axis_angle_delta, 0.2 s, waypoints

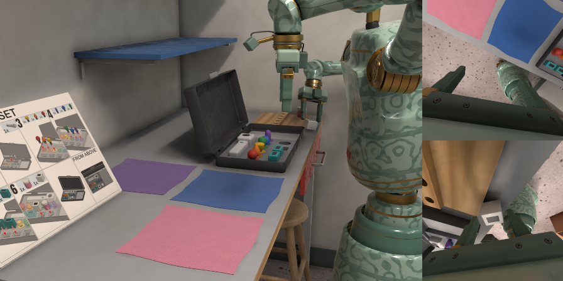R 237 -419 47, 7 43 -90, -91 -33 -23, 60. L 383 376 267, 0 0 -100, 0 -100 0, 110. Base. Camera 438 1433 469, 11 -96 -27, -99 -11 -1

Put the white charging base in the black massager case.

right position: 0.1 0.5 -1.0; rotation: -0.35 -0.50 -0.79 0.1
left position: 0.0 0.0 0.0
base: 0.0 0.0 0.0
